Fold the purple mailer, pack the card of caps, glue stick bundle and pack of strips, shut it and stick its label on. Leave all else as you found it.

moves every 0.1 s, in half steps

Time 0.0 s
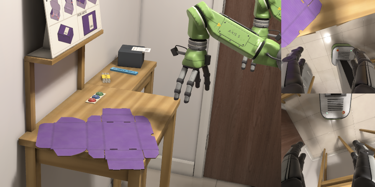C521 R622633696500600500445500417126t518426647i518574647m482574647r482426647e691598674 L552636614500600500555500583126t518574647i518426647m482426647r482574647e623596595

R502500500 L502498500
R502494498 L502494500
R502478498e500480500 L502480498e500482500
R502464500e500466500 L502464498e500466500
R502456500e500458500 L502456500e500458500
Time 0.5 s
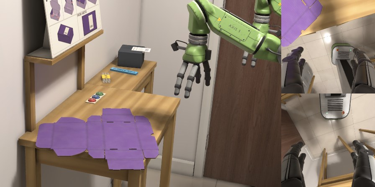C521 R622628696500600500445500417126t518426647i518574647m482574647r482426647e691594674 L552631614500600500555500583126t518574647i518426647m482426647r482574647e623592595

R502462498e500464500 L502462500e500462500
R502476498e500476500 L502476500e500476500
hold
hold
hold
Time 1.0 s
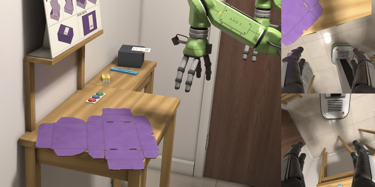C521 R622624696500600500445500417126t518426647i518574647m482574647r482426647e691589674 L552627614500600500555500583126t518574647i518426647m482426647r482574647e623586595

hold
hold
B501503502
L502498498 B504510507
B508521515
R495500495 B511532524
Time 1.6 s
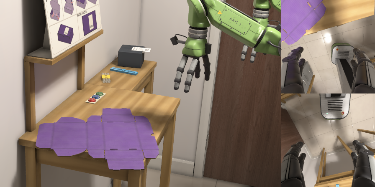C521 R619624693500600500447500416126t518426647i518574647m482574647r482426647e686589671 L550626609500600500554501584126t518574647i518426647m482426647r482574647e620586591

B514542531
B517550536
B519556540
B519559542
B519559543
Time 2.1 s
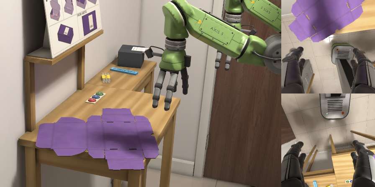C521 R586624663500600500459500409126t518426647i518574647m482574647r482426647e657589653 L529627572500600500542500591126t518574647i518426647m482426647r482574647e603586564

B519558542
B518554539
B516548535
B513539529
B510530522
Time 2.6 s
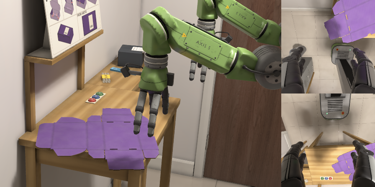C521 R559624630501600501472501404126t518426647i518574647m482574647r482426647e631589630 L515627531500600501529499596126t518574647i518426647m482426647r482574647e590586535

B507519514
hold
hold
hold
hold
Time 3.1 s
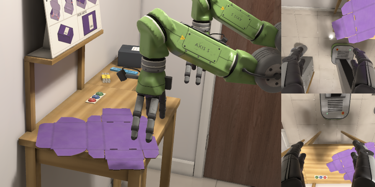C521 R555624626500600500474500403126t518426647i518574647m482574647r482426647e627589626 L514626526500600500526500596126t518574647i518426647m482426647r482574647e588586530

hold
hold
hold
hold
hold
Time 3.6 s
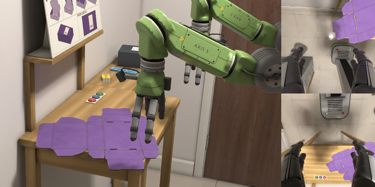C521 R555624625500600500474500403126t518426647i518574647m482574647r482426647e627589626 L514627525500600500526500597126t518574647i518426647m482426647r482574647e588586530

hold
hold
R502500502
R501502504504498501500
R502504511506496501500
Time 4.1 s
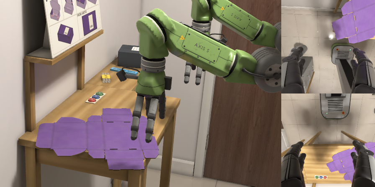C521 R555624626500600501474501403126t518426647i518574647m482574647r482426647e627589626 L514627525500600500526500596126t518574647i518426647m482426647r482574647e587586530

R501506516510492500500
R501508525514490501500
R501512529516488501500
R499512535520484502500e506504499
R498512540524482501500e508502500
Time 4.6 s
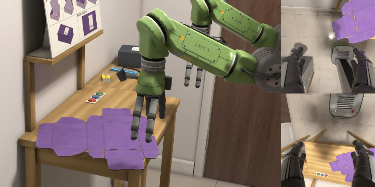C521 R554627633499599514485514402126t518426647i518574647m482574647r482426647e628590626 L514627525500600500526500597126t518574647i518426647m482426647r482574647e588586530

R496512544526480501500e508504500
R493510547528476501500e510508500
R488508551532474502500e510508500
R484504552536470501500e512508500
R480500551538468501500e514508501
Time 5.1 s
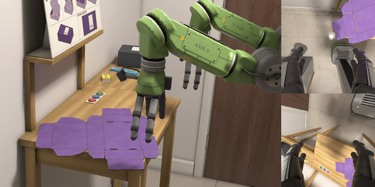C521 R551629647492591540507540409126t518426647i518574647m482574647r482426647e630592626 L514627525500600500526500596126t518574647i518426647m482426647r482574647e588586530

R476496550540464502500
R468492547542462502500
R461486541544458503500
R457482534546454503500e522510502
R453478523546452503500e524504503
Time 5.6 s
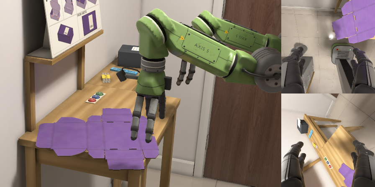C521 R540626659471570565535571439126t518426647i518574647m482574647r482426647e634595626 L514627525500600500526500596126t518574647i518426647m482426647r482574647e587586530

R449476510548450503500
R444472495550446504500
R441472480550442504500
R442474462551440502500
R446476445553438502500
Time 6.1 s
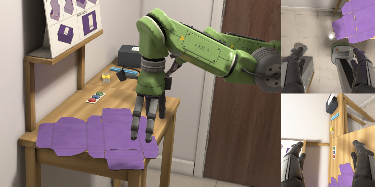C521 R524618656436539567551586498126t518426647i518574647m482574647r482426647e640598627 L514627525500600500526500596126t518574647i518426647m482426647r482574647e587586530

R449478429552436504500
R454474420558436505500
R460462421568438505500
R467458418577438505500e518502501
R475470408581438504500e516500499
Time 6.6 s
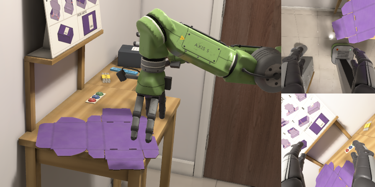C521 R511609635406507534530566569126t518426647i518574647m482574647r482426647e645601629 L514627525500600500526500596126t518574647i518426647m482426647r482574647e587586530

R487494398584438500500e515502499
R500516394584440498500e513504496
R503524401588442497500
R498524424598446497500
R490528457607454494500e480512486
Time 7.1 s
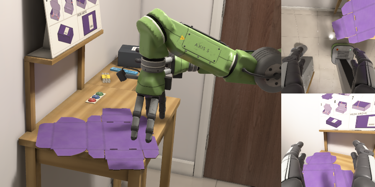C521 R509612608401502483483491598126t518426647i518574647m482574647r482426647e646601628 L514627525500600500526500596126t518574647i518426647m482426647r482574647e587586530

R489548492612462489500e474508487
R494566521610468481500e471508490
R502570531598468478500
R508558522580464479500
R515542509565460480500
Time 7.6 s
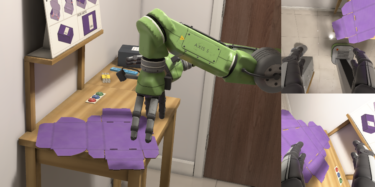C521 R508629610413540470451424543126t518426647i518574647m482574647r482426647e639603625 L514627525500600500526500596126t518574647i518426647m482426647r482574647e587586530

R520532504558458483500
R523532509556456482500
R525528517554456484500
R527524528552458486500
R528522534550458485500
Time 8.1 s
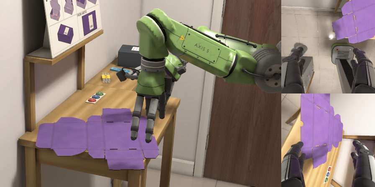C521 R514638614434567467436426478126t518426647i518574647m482574647r482426647e632602626 L514627525500600500526500596126t518574647i518426647m482426647r482574647e588587530

R529516538548460485500
R528512544546462484500
R530510547542464486500
R527506548540466485500
R527500550538468485500
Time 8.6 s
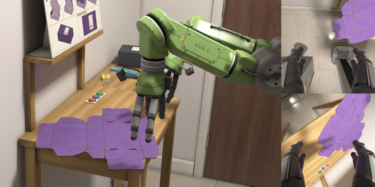C521 R522643627453586479445453431126t518426647i518574647m482574647r482426647e626600627 L514627525500600500526500596126t518574647i518426647m482426647r482574647e588587530

R525498550535470486500
R523496549531472486500
R521494547529476487500
R520492543527478489500
R519490538523480488500
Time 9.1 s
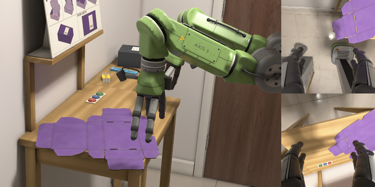C521 R528642640467594495462482409126t518426647i518574647m482574647r482426647e623599628 L514627525500600500526500596126t518574647i518426647m482426647r482574647e588587530

R515490536520484490500
R514492531516486491500
R512494525514488492500
R510494520511492496500
R508494514507494497500
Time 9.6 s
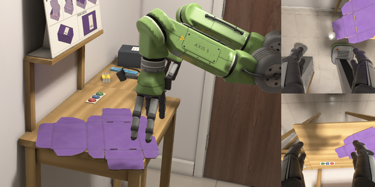C521 R531640648474596505473498404126t518426647i518574647m482574647r482426647e621598628 L514627525500600500526500596126t518574647i518426647m482426647r482574647e588586530

R505496507505498497500
R504498503502500498500
R502498500
hold
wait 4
R504498499
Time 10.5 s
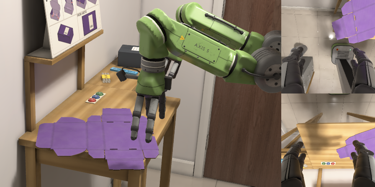C521 R532639649475597507474500403126t518426647i518574647m482574647r482426647e620597628 L514627525500600500526500596126t518574647i518426647m482426647r482574647e588586530

hold
hold
hold
R471508482501490496500t500505500i500495500m500495500r500505500 L491518535500492502500t500495500i500505500m500505500r500495500
R441516466499482494500t500511500i500489500m500490500r500510500e467496504 L478536569501482504500t500489500i500511500m500511500r500489500e489528514
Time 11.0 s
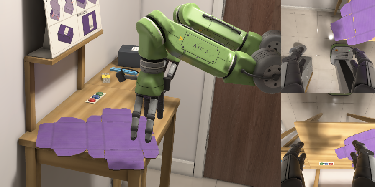C521 R528640647476597506479501402126t518429647i518571647m482571647r482429647e618597629 L513629530499600500522500598126t518571647i518429647m482429647r482571647e587587530

R428520460500480492500t500512500i500488500m500489500r500512500 L472544582501480506500t500488500i500512500m500512500r500488500
R428518460498480491500t500510500i500489500m500489500r500511500 L474542583501480506500t500490500i500511500m500511500r500489500
R428516460498480491500t500507500i500489500m500489500r500511500 L476542581501478506500t500493500i500511500m500511500r500489500
R433518458499478494500t500505500i500489500m500489500r500511500 L476542581500478508500t500495500i500511500m500511500r500489500
R433518456499478494500t500505500i500489500m500489500r500511500 L476542583500480508500t500495500i500511500m500511500r500489500
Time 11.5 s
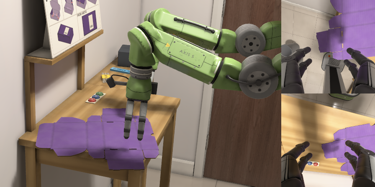C521 R509646635484599501498501400093t518443647i518553647m482553647r482447647e597593629 L505641552494600499503501600093t518557647i518447647m482447647r482553647e583593535

R433518458499480494500t500506500i500489500m500489500r500511500 L476542583502480509500t500494500i500511500m500511500r500489500
R429518458499480494500t500507500i500489500m500489500r500511500 L476542583502478509500t500493500i500511500m500511500r500489500
R434516461499480494500t500508500i500489500m500489500r500511500 L477538577503480507500t500492500i500511500m500511500r500489500
R460508476t500509500i500488500m500488500r500512500 L487524548501488504500t500491500i500512500m500512500r500488500
R487502491500496502500t500509500i500488500m500488500r500512500 Lt500491500i500512500m500512500r500488500
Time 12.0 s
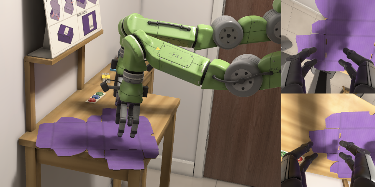C521 R494651627491600499512500401065t518455647i518536647m482537647r482463647e578587627 L498651569491600498487501599065t518545647i518464647m482464647r482537647e577595542

Rt500509500i500488500m500488500r500512500 Lt500491500i500512500m500512500r500488500
Rt500509500i500487500m500488500r500512500 Lt500491500i500512500m500512500r500488500
Rt500512500i500487500m500487500r500513500 L502498500t500488500i500513500m500513500r500487500
Rt500512500i500489500m500488500r500512500 Lt500488500i500512500m500512500r500488500
Rt500513500i500494500m500494500r500506500 Lt500487500i500506500m500506500r500494500
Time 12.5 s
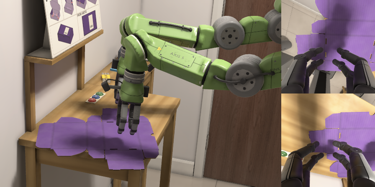C521 R494650626489599499513500401031t518472647i518519647m482519647r482481647e578587626 L499650569490599499487500599031t518528647i518481647m482481647r482519647e577595542

R500500502t500513499i500496499m500495499r500504499 Lt500487500i500504500m500504500r500496500
Rt500504499i500493498m500493498r500507498 Lt500496499i500506498m500506498r500494498
Rt500510496i500482493m500481493r500519493 Lt500489496i500519493m500519493r500481493
R504498499t500504500i500500501m500500501r500501500 Lt500496500i500501500m500501500r500499500
Rt500507499i500494498m500494498r500506498 Lt500491498i500507497m500507497r500493497
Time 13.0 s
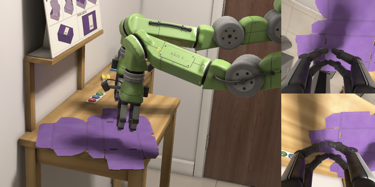C521 R494650627489599499513500401008t518485645i518509645m482509645r482491644e578587627 L499650569490599499487500599007t518515645i518492644m482491644r482509644e577595542

R501514504501500496500t500499502i500509503m500509503r500491503e485484503 L501514506501500496500t500501502i500491503m500491503r500509503e491490504
R497538514500500488500t500499501 L497538516502502490500
R496556520501500484500 L494558519503502486500
R497566518502502488500 L495566515502500488500
R500548510501502494500 L496550509501500494500
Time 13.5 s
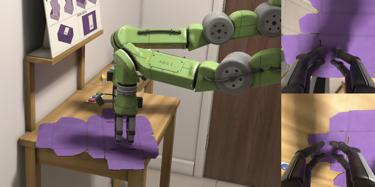C521 R493663630500600500512500401015t518484646i518515646m482516647r482485646e570584628 L497663573500600500488500599015t518516647i518485646m482484646r482516646e571595544

R504520503500500498500
L506500501
R506500499 L506500499
R504500501
hold
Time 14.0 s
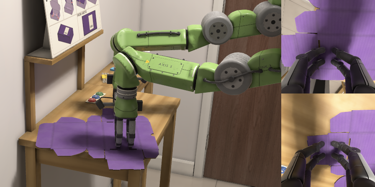C521 R493664630500600500512500401015t518484646i518515646m482516647r482484646e569584628 L498664573499600500488500599015t518516647i518485646m482484646r482516646e570595545

hold
R502504500 L500504500
R502506500 L500506500500500500500
R502508500
R502510502 L500508500r500501501
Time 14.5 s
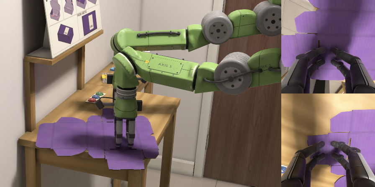C521 R493664630500600500512500401015t518484646i518516646m482516646r482485646e568584628 L498664573499600500488500599015t518516647i518485646m482484646r482515646e569595545

Rr500499501
R504510503 L502510500m500499501
R518510510500506498500t500499501i500501501r500498501 L507510507500506500500t500501500
R535510517500510498500 L513510515500510500500r500502501
R547510519500512498500 L520508520500512500500
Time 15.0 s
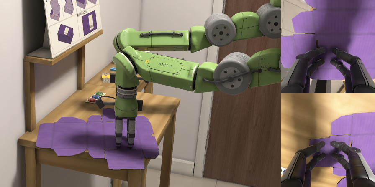C521 R497664632500600500507500400015t518485646i518516646m482516646r482485646e572586629 L498664575500600500493500600015t518516646i518485646m482483646r482515646e570595545

R551510520500512498500 L524508523500514500500
R551510520500514498500 L524508523500514500500m500501501r500503501
R549510520500514498500t500498501 L524508523500512500500r500503501
R547510519500512498500r500498501 L522508521500512500500
R548510517498512498500 L520508520500514500500r500504501
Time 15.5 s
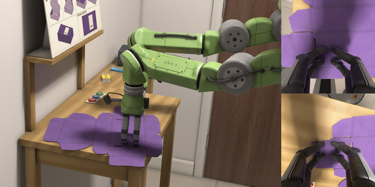C521 R508664638499600500496500400015t518485647i518515646m482516647r482484647e584591630 L503664580499600500506500600016t518516647i518485646m482483647r482515646e573596546

R548510517498514498500 L520508520500514500500m500501501
R550512518500514498500t500497501r500497501 L522508521502512500500
R550512516500512498500 L522508523502512500500
R550512516500512498500 L522508523500512498500
R550512516498514498500i500502501 L520510522500512498500
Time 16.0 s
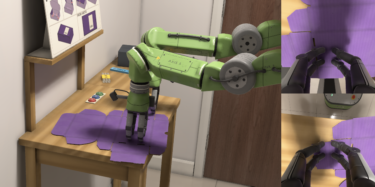C521 R520664642499600500483500401015t518484647i518515646m482516647r482484647e595594631 L508664586500600500518500598016t518516647i518485646m482484647r482517647e575596548

R550510518498514498500 L520508522502512500500r500502501
R548510515498514498500t501497501 L520508520502512500500
R546510515500512498500 L520508520500512500500m500501500
R531510510500508498500 L514508513r500501501
R515510505t500499500
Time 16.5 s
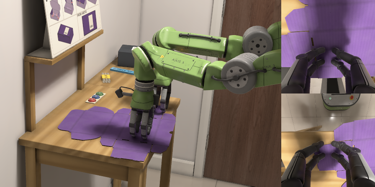C521 R528664645499600500473500404019t519482647i518517647m482516647r482484647e604595631 L511664590500600500526501596016t518516647i518485646m482483647r482516647e576596549

Rt500501499
Rt500502499
R506508501t500499500i500504501m500503500r500494501 L504506499t500503500i500496500m500499500r500505501
R503492507t500498500i500505501m500504500r500493501 L496488491m500497500r500506501
R495476513t500501500i500499500m500499500r500499500 L485472483t500499500i500500501m500501500r500503501
R479470516500498500500i500498500m500498500 L472468474i500502500r500499500
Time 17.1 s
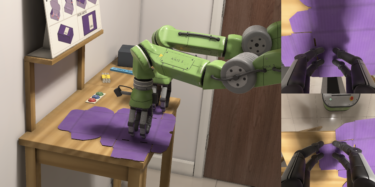C521 R528662647500600500473500404022t519482647i518520647m482519647r482480647e603594631 L509662589500600500526500596021t518519647i518482646m482482647r482520647e576595548

R467474514500496500500r500504499 L466478467500498500500m500502500r500496499
R461484513500496500500i500498500 L461488462500496500500
R457492512 L459494461
R457498512502496500500r500501500 L461498462500496500500
R457498512 L461498462500496502500
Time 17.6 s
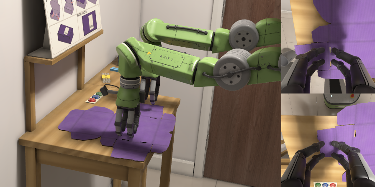C521 R517659651501600500477500403016t519484647i518516647m482516647r482483646e592591634 L499659579500600500524500597016t518516647i518484646m482484647r482517647e569593547

R457498510500496502500 L461500462500496502500
R458500508500496502500 L463502462
R457502510500496502500 L463502462500496500500
R457504510500496502500 L461504462
R457506510 L461506462500496502500
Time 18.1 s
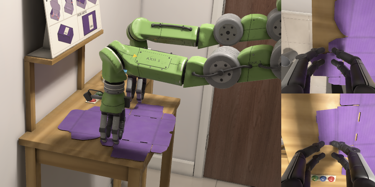C521 R505660653501600499480499402016t519484647i518516647m482516647r482484646e580587637 L488660569501600500520500598016t518516647i518484646m482484647r482517647e561591545

R462510509502496500500 L464510464500496502500
R474522507 L475522471
R487532502 L485532481
R498522500 L496524491
R502506500 L500506498
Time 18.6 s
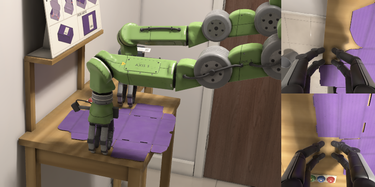C521 R498665655501600500482500402016t519484647i518515647m482516646r482484646e572585639 L481665562500600500519500598016t518516646i518484646m482484646r482516646e556591543

R504504501500500502500i500501500
hold
hold
R506504499t499500500 L506504499
R509506498 L508504500m500499500
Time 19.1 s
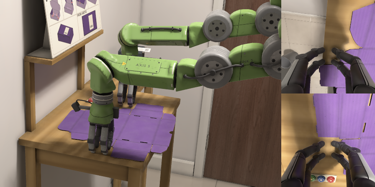C521 R498665655500600500482500402016t519484646i518516646m482516646r482484646e572585639 L481665562500600500519500598016t518516647i518484646m482485646r482516646e556591543

R513506498 L511506498500498500500
R519506498 L515504499500500500500
R540506495500504500500 L529504497500504500500r500500501
R562506496500506498500t500499501r500500501 L541506500500506500500m500498501
R574506494500508498500 L549506501500508500500
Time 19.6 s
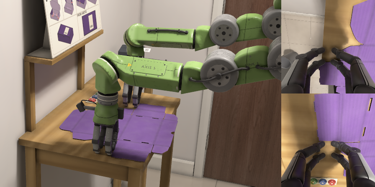C521 R505665654500600500480500402015t518485646i518516646m482516646r482484646e580589637 L486665562499600500520500598015t518516646i518484646m482485646r482514646e561593542

R571508493500508498500t501498501 L547506501500508498500
R550508495r500499501 L535506499r500503501
R527508495498502498500 L521508498
R517508495 L515508497r500503501
R515510497r500498500 L515508497
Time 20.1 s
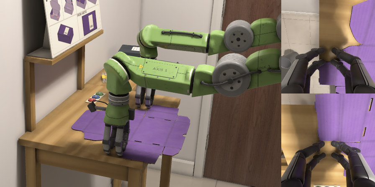C521 R515665653500600500476500403016t518484647i518516646m482516647r482485647e590592636 L493665562499600501524499597015t518516646i518484646m482484646r482514646e567595541

R515510497 Lr500504501
Ri500501501r500497501 Lm500498502r500504502
hold
Rt500498501
R509504496i500502501 L504502499
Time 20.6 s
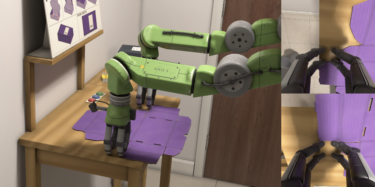C521 R516665653500600500476500403015t518484647i518515646m482516646r482484647e590592635 L493665562499600501524499597015t518516647i518484646m482485647r482515647e568595541

R515478485 L496472501506502499500m500497501
R524452470t500496500i500505500m500503500r500495500 L485440503515504499500t500503500i500497500m500494501r500506501
R538448450t500493499i500507499m500507500r500493499 L475440503523508496500t500508500i500492500m500491499r500508499
R556466433t500495499 L471466503531510496500t500513500i500486500m500488499r500512499
R562482424r500497500 L467484504536510495500t500511500
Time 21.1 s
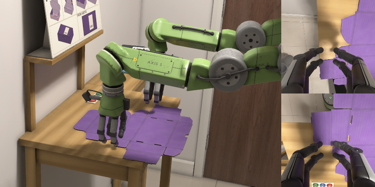C521 R524657643500600500476500403028t518478647i518522646m482521647r482478646e600591631 L488655563502599516529484594029t518523647i518478646m482476647r482524647e563591538

R562488424i500501500 L467492504536508495500
R562492424 L466494506536508495500
R562494422498498500500 L466496506536510495500
R558500422 L466496506537510497500
R555508419 L469496504537508497500
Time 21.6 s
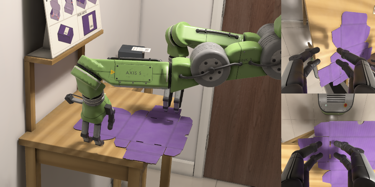C521 R539655623499600501477500403030t518477646i518523646m482523647r482477647e617591626 L479654565510587547535452581044t518530647i518470646m482470647r482530647e549586533

R547520417498500498500 L469496504535508497500
R537530424 L469498504533508496500
R522530451 L482506509521504498500
R510524482 L498514510
R504520499 L508520512
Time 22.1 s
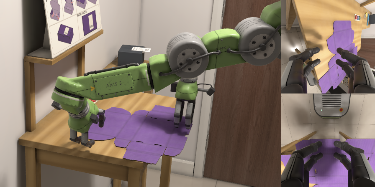C521 R547662608500600501477501403030t518477646i518523646m482523647r482477647e622593624 L473655567516574566537434565044t518530647i518470646m482470647r482530647e535580529

R504520503 L508518514
R504520503 L506518513
R504520501e498502500 L505518515e498516508
R502512500 L508512530e509522514
R502504500r500499500e500524500 L516504546e508512512
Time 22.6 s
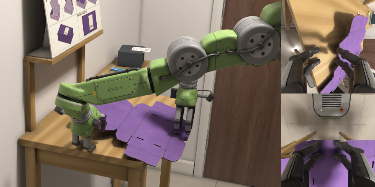C521 R547667608500600500477500403030t518477646i518523646m482523647r482478647e622594624 L474660572516574565537434566044t518530647i518470646m482470647r482530647e536583531

Re500522500 L518498556e517514526
L520498557e517518526
L518498556e515512525
R498496502 L514498552e510508524
R481470504 L510496533e508506514
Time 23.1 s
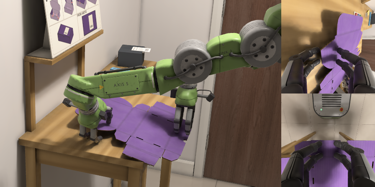C521 R547666608500600500477500403030t518477646i518523646m482523647r482478646e622596624 L478660587515574565537435566044t518530647i518470646m482470647r482530647e540586538

R458446508 L506492511e503502505
R430452513 L502488500
R413478516e414494491 L502490498
R417510517e418506494 L502490498e500502500
R434532514 L502490500
